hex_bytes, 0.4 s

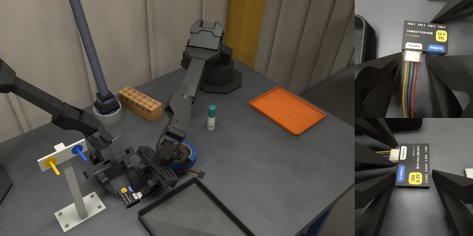R -152 767 566, 45 68 -57, -78 0 -62, 48. L -102 759 557, -46 83 -32, -58 -1 81, 30. Camera 777, 0 66 75, 100 0 0

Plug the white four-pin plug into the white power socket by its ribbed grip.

9427EF6A081D80B8024528BB8125FF80281A8088B9
